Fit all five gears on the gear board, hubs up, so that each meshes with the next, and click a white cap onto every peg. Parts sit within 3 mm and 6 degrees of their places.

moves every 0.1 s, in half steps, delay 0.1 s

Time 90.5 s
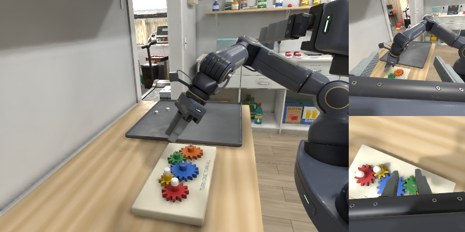C522 R490575409443581487478500597032e565525484 L544507346484513598597520513110e625482317

R491502620500524500500e546500548
R491504620500522500500e545502544
R491504620502522502500e545502540
R491504620502522502500e544500536
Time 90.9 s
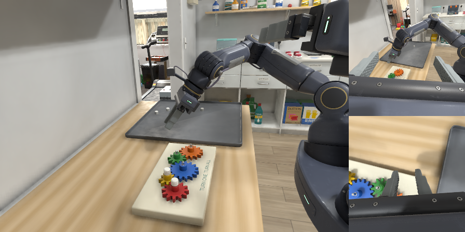C522 R488576434441581496494500600032e574525494 L544507346484513598597520513110e625483317

R491504618500522500500e538502531
R492504622500524500500e537504529
R492504620500524500500e533508526
R492504622502524500500e529508522
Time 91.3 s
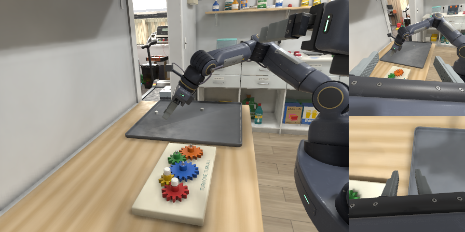C522 R485578462441581507512500599032e585525503 L544507346484513598597520513110e625482317

R491502620502522502500e526510519
R491504618500522502500e524512519
R493504618500522500500e516510514
R492504620500524500500e510516513
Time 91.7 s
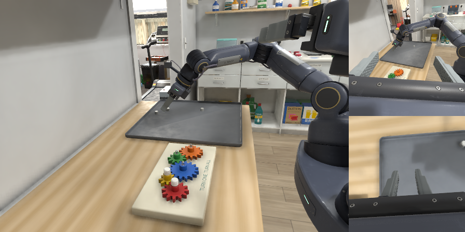C522 R483579483442580515525500597032e588527506 L544507346484513598597520513110e625483317

R493504616502522500500
R492504620502524502500
R491508618502522502500
R484526607500520502500
